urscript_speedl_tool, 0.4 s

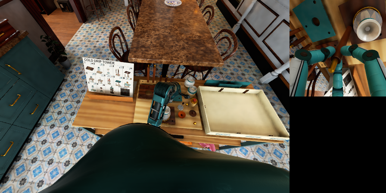R 155 595 368, 7 96 27, -83 20 -51, 14, tips 0 -14 151, 13 8 151, -14 8 151. Base. Head -11 59. Camera 824, 0 85 52, 100 0 0

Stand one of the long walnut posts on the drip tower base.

speedl(in_tool([0.003, 0.000, 0.002, 0.00, 0.00, 0.00]), a=5)
rq_move(221)
set_thumb([0.000, 0.000, 0.000])
set_index([0.000, 0.000, 0.000])
set_middle([0.000, 0.000, 0.000])
set_base([0.000, 0.000, 0.000])
set_head([0.00, 0.00])
